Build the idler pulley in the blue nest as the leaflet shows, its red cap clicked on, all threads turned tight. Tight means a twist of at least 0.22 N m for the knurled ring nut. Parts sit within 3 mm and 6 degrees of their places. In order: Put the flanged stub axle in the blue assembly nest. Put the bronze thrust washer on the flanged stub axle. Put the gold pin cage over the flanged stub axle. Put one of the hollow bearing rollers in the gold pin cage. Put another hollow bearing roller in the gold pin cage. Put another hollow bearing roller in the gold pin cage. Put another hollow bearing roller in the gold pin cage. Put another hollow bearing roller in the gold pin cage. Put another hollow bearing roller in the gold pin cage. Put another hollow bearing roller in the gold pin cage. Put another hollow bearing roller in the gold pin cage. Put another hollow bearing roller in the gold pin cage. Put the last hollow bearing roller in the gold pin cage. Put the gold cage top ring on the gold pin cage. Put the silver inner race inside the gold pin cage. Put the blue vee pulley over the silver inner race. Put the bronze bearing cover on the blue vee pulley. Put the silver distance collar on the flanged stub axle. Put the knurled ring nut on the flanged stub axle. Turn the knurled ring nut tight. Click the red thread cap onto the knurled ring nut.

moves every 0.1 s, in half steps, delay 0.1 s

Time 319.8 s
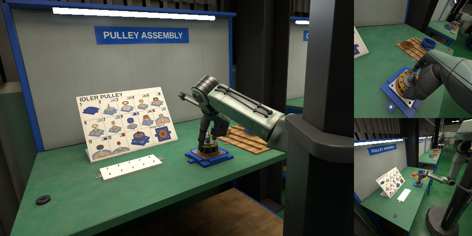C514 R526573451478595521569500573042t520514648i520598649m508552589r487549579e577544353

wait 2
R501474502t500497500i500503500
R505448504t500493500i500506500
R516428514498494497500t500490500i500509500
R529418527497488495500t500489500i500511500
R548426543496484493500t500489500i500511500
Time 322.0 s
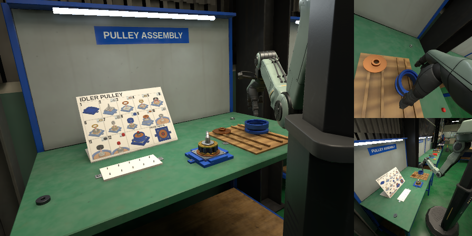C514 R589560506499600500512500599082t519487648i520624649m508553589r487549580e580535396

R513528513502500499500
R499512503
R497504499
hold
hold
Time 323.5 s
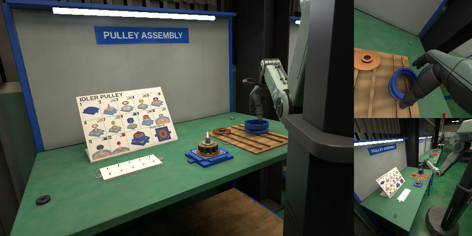C514 R594566510500600501511499599115t519487648i531622650m508622649r487549580e582534398

hold
hold
R500514500
R503528501
R503532501
R503526501
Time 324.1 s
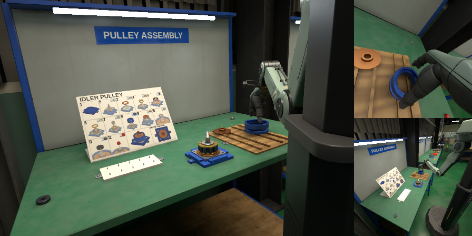C514 R594569510500600501511499599115t519487648i531622650m508626650r487549580e582535397

R500520500
R500518500
hold
Ri500503499
Ri500504499
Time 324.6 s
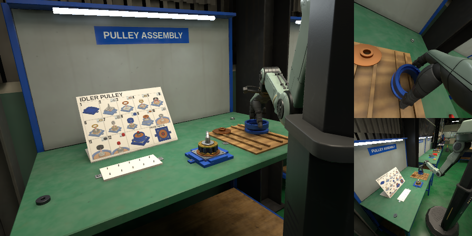C514 R594574510500600501511499599115t519487648i531623650m508626650r487549580e582535396

hold
R499500498t500506501i500499500m500498500
Rt500509501i500493501m500495500
Ri500492501
Rt500501500i500499500m500496500
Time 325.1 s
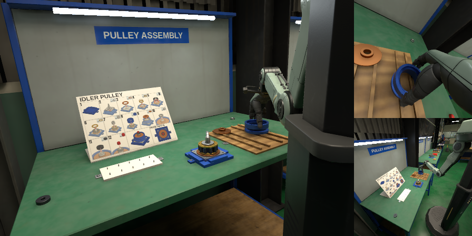C514 R594574510500600501511499599112t520492648i531623650m508624650r487549580e582535396

Rt500507501i500497501m500498500
Rt500519503i499491503m500493501r500500497
Rt501530503i499485503m500488501r500500496
Rt501532502i499483503m500486501
Rr500500497
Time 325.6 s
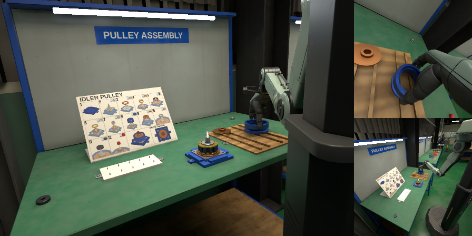C514 R594574510500600501511499599108t519495649i531621650m508622650r487549577e582535396

Rr500500497
Rr500500497
Rr500501497
Rr500501497
R500498500
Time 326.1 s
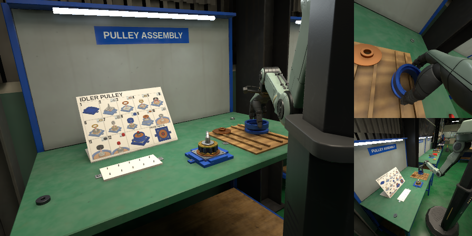C514 R594574510500600501511499599107t519495649i531621650m508621650r487549572e582535396

R500494500r500501497
R500490500
R500484500
R500480500m500486500r500501498
R500482500
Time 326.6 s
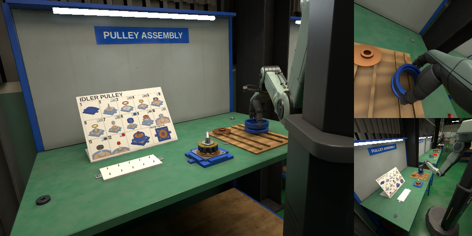C514 R594573510500600501511499599107t519495649i531621650m508621650r487551568e582535396

R500484500
hold
hold
hold
R498486497
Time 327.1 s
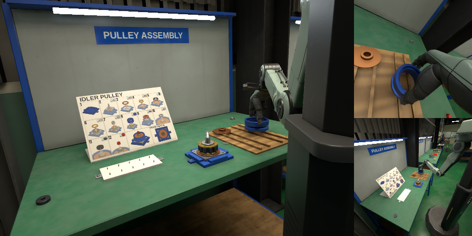C514 R594571510500600501511499599107t519495649i531621650m508621650r487551567e582535396

R493476493
R481468484
R466466472
R449462459
R437458447
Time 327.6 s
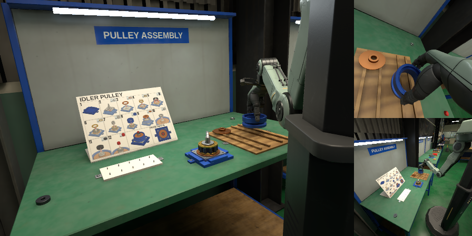C514 R589564505500600501511499599107t519495649i531621650m508621650r487551567e580536394

R428458441
R423462437
R422468435
R422470435
R419472435497498499500
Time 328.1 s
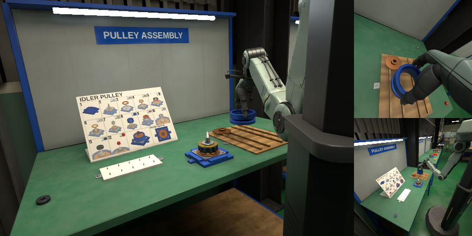C514 R568555488500600502512498599107t519495649i531621650m508621650r487551567e574540383

R419474435
R419476435
R421478434
R419480435
R419484435
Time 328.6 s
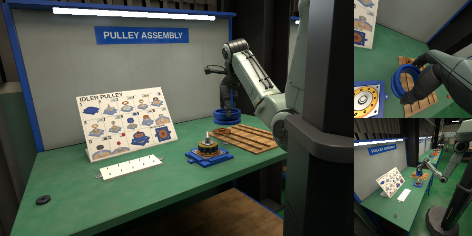C514 R547548470501600501511499599107t519495649i531621650m508621650r487551567e569542373

R419490435
R422496435
R433508445
R451520460
R475540478
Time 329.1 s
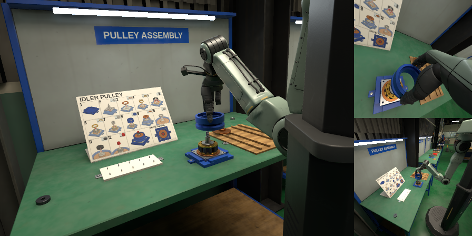C514 R527549453501600501511499599107t520495649i531621650m508621650r487551567e567543366

R491554494
R500552500
R502540499t502531502i498484503
R500520500
hold
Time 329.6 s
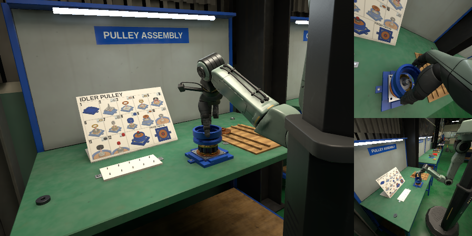C514 R525562451501600500511500599107t520495649i531621650m508621650r487551567e571544360

hold
hold
R502496499
hold
R501494497
hold
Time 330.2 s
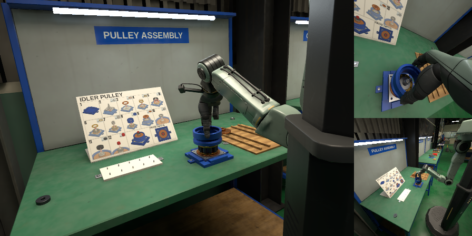C514 R525562451500600500511500599107t520495649i531621650m508621650r487551567e572544359

hold
hold
R502506499501500502500t500531502
R502516499
R502522499
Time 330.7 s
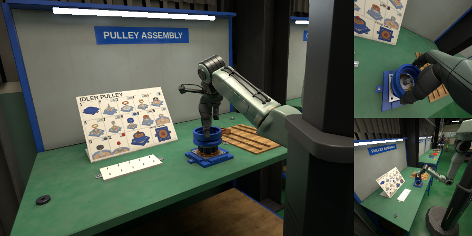C514 R525563451500600501511499599107t520495649i531621650m508621650r487551567e572544358

R502524499
R502524499
R500522500
R500520500
R502516499
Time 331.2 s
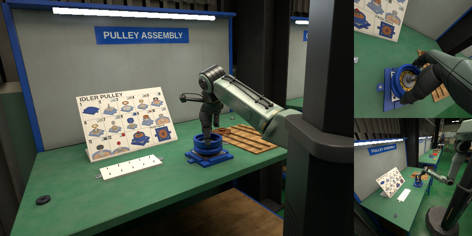C514 R525570451500600501511499599107t520495649i531621650m508621650r487551567e574544356

R502506499
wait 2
R500498500t499530502
hold
R500502500t500515502i499492502m501493501
Rt501500500i500501500m500500501
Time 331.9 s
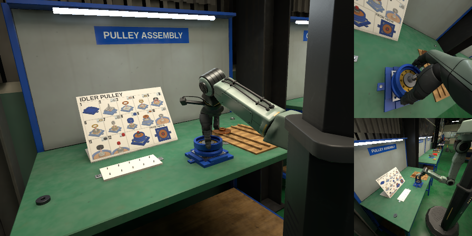C514 R525572451500600501511499599108t519495649i531621650m508621650r487551567e575544355

Rt501500500m500501500
Rt501500500
Ri500500501m500501499
Rt501501501i500501500m500501500
Rt501499500i500502499m500502500
Rt501498500
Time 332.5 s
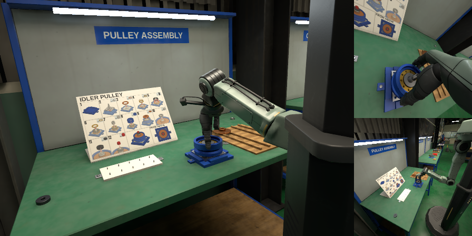C514 R525572451500600501511499599113t520492649i531624650m508624650r487551567e575544355

Rt500497499
Rm500499500
Rt499500500i500503499m500499500
R501500497i500504499
Rt500501500
hold
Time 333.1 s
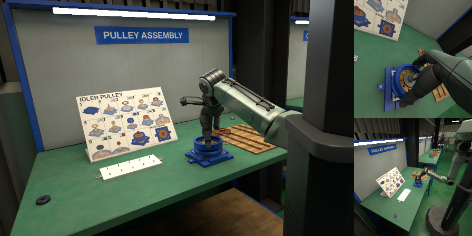C514 R525572451500600501511499599115t520490648i531626649m508624650r487551567e575544355

Ri500499500
hold
hold
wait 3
R500488500
R500468500
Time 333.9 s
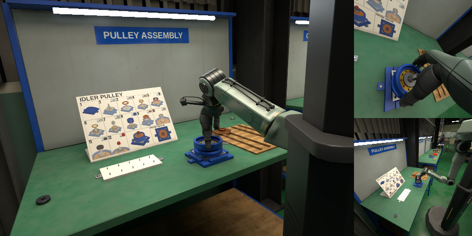C514 R525572451500600501511499599115t520490648i531625649m508624650r487551567e575544355

R500454500
R500450500t500498500m500501500r500498505
R500460500t500497500r500498506
R500482500r500499506
R500496500t500499500r500499507
